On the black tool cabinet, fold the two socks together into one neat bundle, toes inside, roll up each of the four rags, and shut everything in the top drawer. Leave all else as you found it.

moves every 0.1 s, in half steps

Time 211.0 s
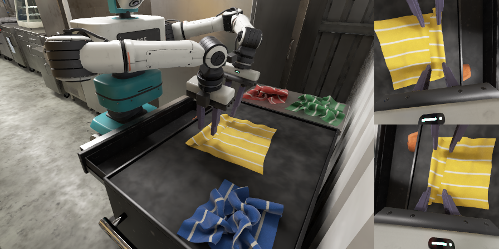C532 R515596393505598522581509442037e441528356 L536596421481598489419491557037e550524502

R486502511489500483503 L488502510487500484503
R489504509492500486500 L491504508490500488500
R494506505494500489500 L494506505492500491500
R497504503 L496504501
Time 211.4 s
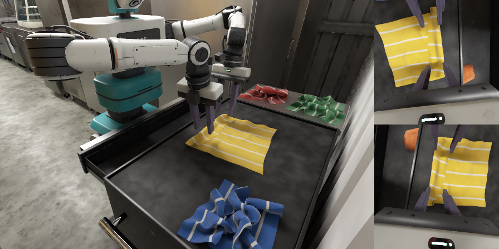C532 R513597394515598515581497442040e435526353 L534597422490598482418503557040e551522508

hold
L500500500500502500500
L500500500
L498500501
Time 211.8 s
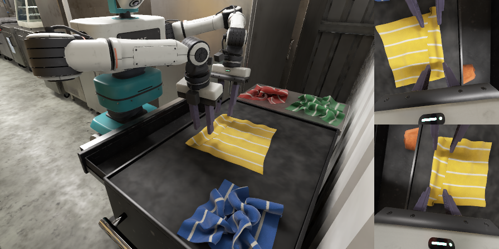C532 R513597394514598516581497442040e435526353 L534597422490598482419503558040e551522508

R495504504 L494504505
R489508509500500500497 L489508509
R486512511 L486512511
R484516513 L484514513500500500497
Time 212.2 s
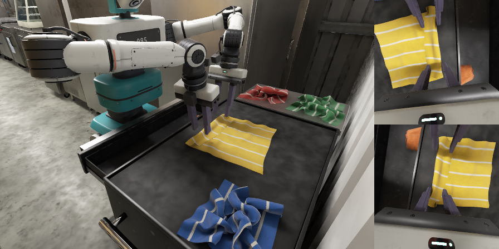C532 R511599396515598516581497442037e434527352 L531599424490598482419503558040e551523509

R486518508 L488518510500500500497
R491520505 L491522508
R497522503 L497524503
R498524501 L500524500
